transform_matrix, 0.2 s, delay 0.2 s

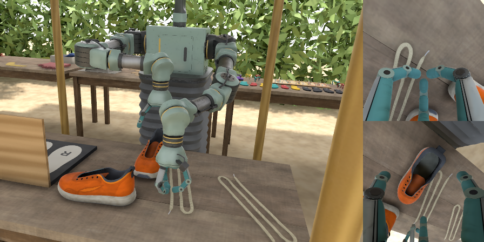R 390 19 145, 0 0 -100, -3 100 0, 142, tips 0 -82 147, 71 41 147, -71 41 146. L 668 133 43, 11 0 -99, 91 -41 10, 14, tips 0 15 133, 13 -7 133, -13 -7 133. Base. Camera 1433 314 535, -93 -19 -32, -21 98 5
right matrix: -0.999 -0.032 -0.003 0.390 -0.032 0.999 -0.002 0.019 0.003 -0.002 -1.000 0.145; gripper: 0.142; thumb: 0.000 -0.082 0.147; index: 0.071 0.041 0.147; middle: -0.071 0.041 0.146
left matrix: 0.408 0.907 0.107 0.668 0.912 -0.410 -0.001 0.133 0.043 0.098 -0.994 0.043; gripper: 0.014; thumb: 0.000 0.015 0.133; index: 0.013 -0.007 0.133; middle: -0.013 -0.007 0.133
base: 0.000 0.000 0.000

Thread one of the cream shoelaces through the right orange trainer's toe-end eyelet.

right matrix: -0.999 -0.032 -0.004 0.389 -0.032 0.999 -0.003 0.018 0.004 -0.002 -1.000 0.144; middle: -0.072 0.041 0.146
left matrix: 0.579 0.790 0.202 0.672 0.806 -0.591 -0.001 0.143 0.119 0.163 -0.979 0.043; index: 0.013 -0.008 0.133
